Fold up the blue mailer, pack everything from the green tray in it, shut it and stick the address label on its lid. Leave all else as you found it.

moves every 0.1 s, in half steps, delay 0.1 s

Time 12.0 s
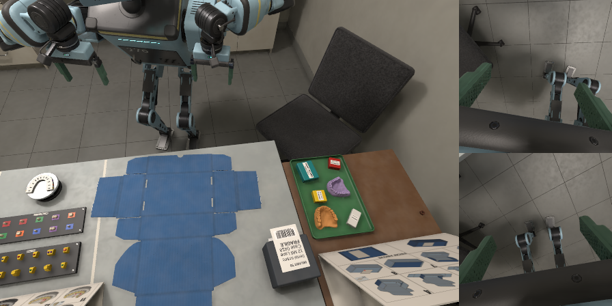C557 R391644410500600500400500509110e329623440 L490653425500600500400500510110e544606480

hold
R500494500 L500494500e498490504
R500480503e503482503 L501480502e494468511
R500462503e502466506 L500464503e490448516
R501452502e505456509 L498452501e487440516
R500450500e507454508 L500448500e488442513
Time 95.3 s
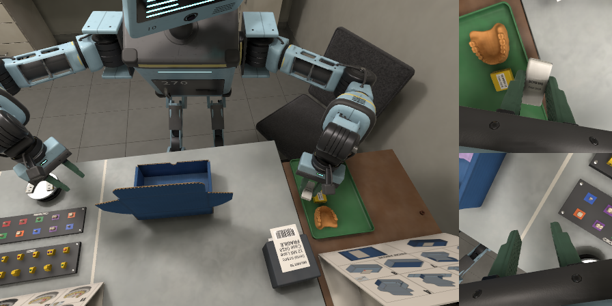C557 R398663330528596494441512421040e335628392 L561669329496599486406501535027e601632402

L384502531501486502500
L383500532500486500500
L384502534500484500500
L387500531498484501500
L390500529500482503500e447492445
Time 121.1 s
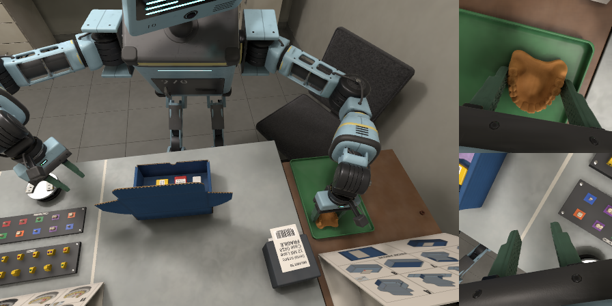C557 R398663330528596494441512421040e335627393 L583689317502599486401500485068e599637399

L446432520
L434438525
L439444524
L462466514
L487490506
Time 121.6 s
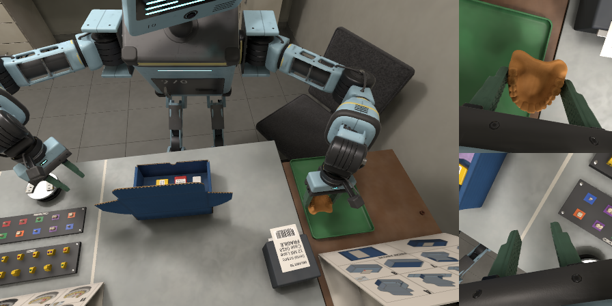C557 R398663330528596494441512421040e335627393 L570670321502599486401500485068e598630399

hold
hold
hold
hold
L452500518
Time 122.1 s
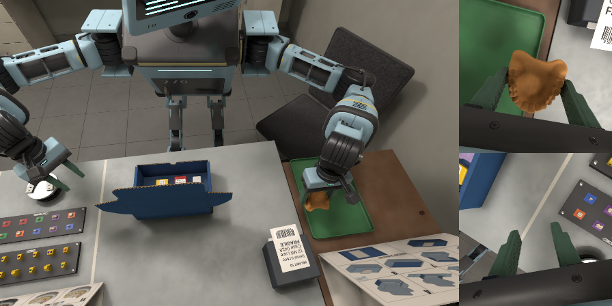C557 R398663330528596494441512421040e335627393 L568669322502599486401500485068e598630399

L404500535500502500500
L383498542e483494477
L385498544e478492471
L385500544e471496464
L386502543e465496459
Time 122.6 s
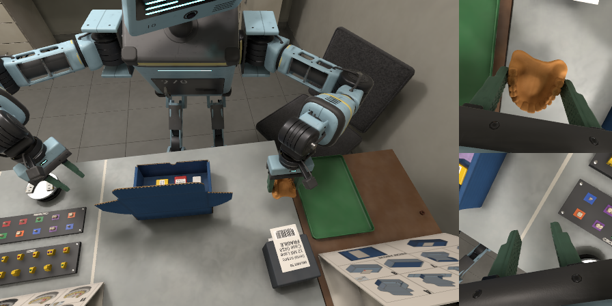C557 R398663330528596494441512421040e335627393 L543669332502599486401500486068e595629394

L385500538
L386498533
L388500520
L390500505
L389500485500502500500e409488441
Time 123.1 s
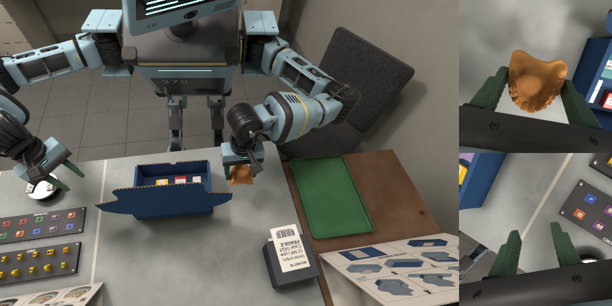C557 R398663330528596494441512421040e335627393 L511668340502599486401500486068e581628381

L389500466e403484446
L389498453
L395500448
L416506461
L444516477
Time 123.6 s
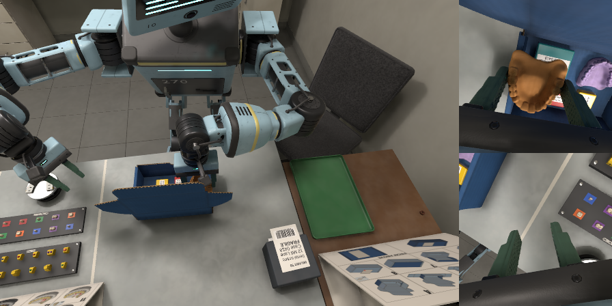C557 R398663330528596494441512421040e335627393 L482669330502599487401501487068e554626367

L474536488
L493554495
L502562499
L500558500e503526500
L500546500e500518500
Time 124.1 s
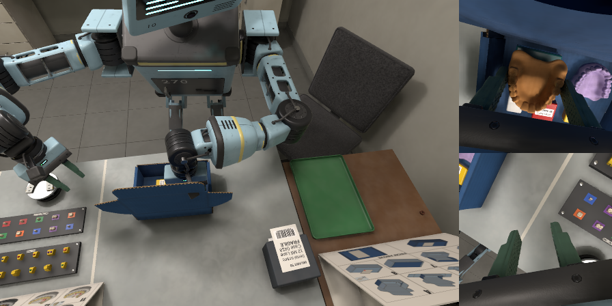C557 R398663330528596494441512421040e335627393 L477681328502599486401500487068e546632365

L500532500e500514500
L500516500
hold
hold
hold
L500500500500500500514
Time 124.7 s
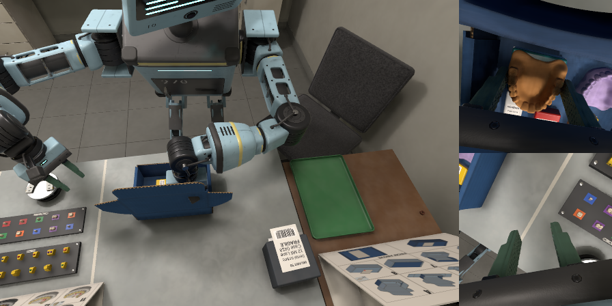C557 R398663330528596494441512421040e335627393 L477687328502599486401500487068e547635365

L502500499500500500508
hold
hold
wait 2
R500496500 L498496501
R500486500e503506495 L498486501e498510504
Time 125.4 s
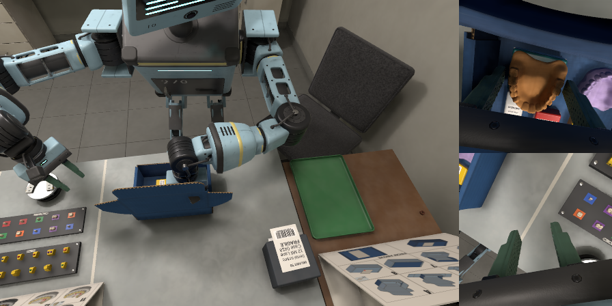C557 R398663330528596494441512421040e335627393 L477687328502599486401500487076e547635365

R500470500e506504492 L500470500498500501500e497512505
R500460500e508496493 L502458499e495502507
R501450502498500501500e509488492 L502450499499500498500e490492506
R500450500e509480495 L499450498e490482506
R500458500e507478496 L498458501e491480508
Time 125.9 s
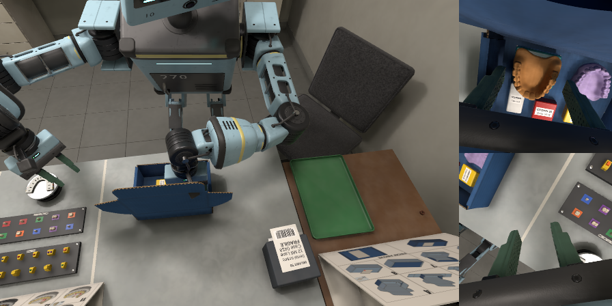C557 R398654330528596493441512420040e337627391 L477678328502599485401500487076e546635366

R500460500e507476499 L500460500e492478509
R500458500e506470500 L500458497e494472511
R500458500e507468502 L500458500498500501500e494470511
R500456500e508468501 L500456500e492468512
R500454500e508466503 L500454500e490466513
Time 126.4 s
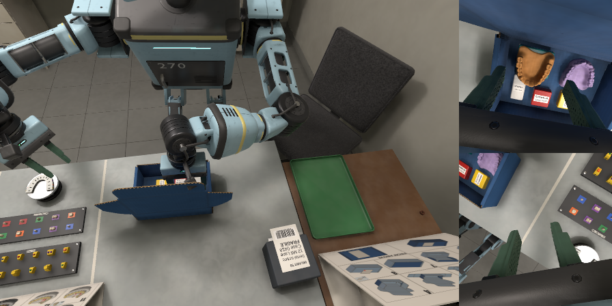C557 R398642330528596493441511420040e339619391 L477666328502599485401500487076e543628368

R500454500e508466503 L500454500e488466513
R500460500e510468505 L498460501e487470516
R500464500e511470506 L500464500e484472519
R500472500e512472508 L500470500e484474522
R500486500e512482508 L498486501502500499500e483486523
